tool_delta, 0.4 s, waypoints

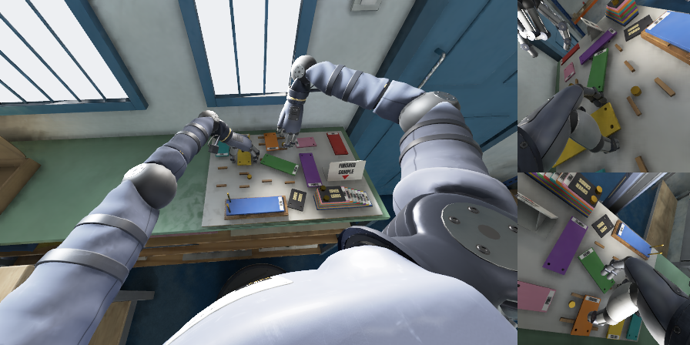R 116 455 500, -7 91 40, -15 39 -91, 73, tips 15 2 125, 24 91 126, 6 91 126, -10 40 66, -21 39 60. L -62 571 464, 0 100 1, -100 0 -6, 73, tips 15 -3 125, 24 -91 126, 6 -91 126, -10 -40 66, -21 -39 60. Base. Head -23 55. Camera 597, 0 82 58, 100 0 0

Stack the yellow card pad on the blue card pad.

R500500500500500500499t500500500i500500500m500500500r500500499l500500499 L500500500500500500491t500496500i500504500m500505500r500500500l500500500 B500500500
